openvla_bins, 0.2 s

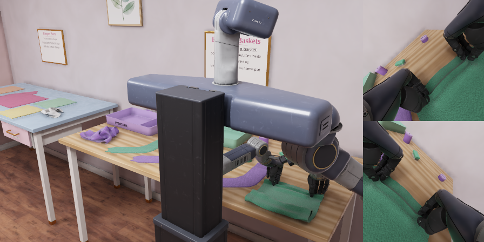R 542 296 1368, 2 93 38, 45 -35 82, 0, tips 15 32 123, 21 48 125, 4 46 125, -12 47 122, -28 49 109. L 417 268 1458, 9 94 34, -73 29 -61, 0, tips 14 -33 124, 19 -48 125, 3 -48 124, -12 -47 122, -27 -49 109. Base. Camera 751, -2 -95 -32

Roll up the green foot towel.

128 127 127 128 128 128 0 128 129 127 128 128 128 128 128 128 128 128 128 128 128 128 128 128 127 128 128 128 0 128 128 128 128 128 128 128 128 128 128 128 128 128 128 128 128 128 128
